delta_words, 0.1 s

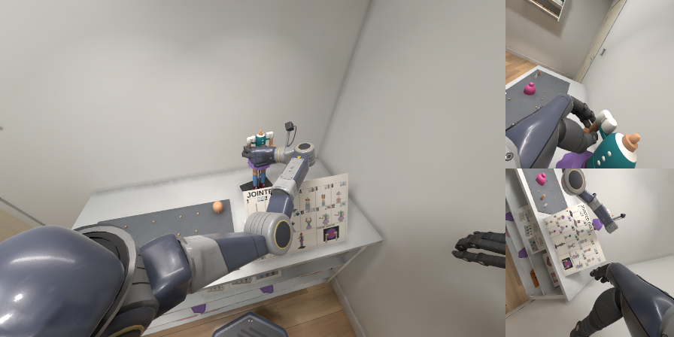R 455 354 89, 26 94 22, -62 0 78, 96, tips 15 -12 123, 21 106 124, 4 106 125, -13 107 122, -28 104 102. L -14 422 579, -44 39 81, 89 4 46, 11, tips 14 -34 124, 24 -60 126, 6 -59 125, -11 -43 56, -22 -42 51. Base. Camera 728, 0 68 74, 100 0 0

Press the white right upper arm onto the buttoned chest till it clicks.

R right 0 L right 1 tipaway 0 close 11t500490497i498506498m500505498r500500500l501500500 B500500500
